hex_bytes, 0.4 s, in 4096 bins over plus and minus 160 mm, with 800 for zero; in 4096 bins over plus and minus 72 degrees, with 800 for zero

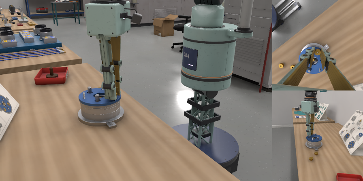R -70 284 719, 0 100 0, -29 0 -96, 23. Camera 1231, 0 37 93, 100 1 0

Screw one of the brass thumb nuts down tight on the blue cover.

802801804803802BDFE92
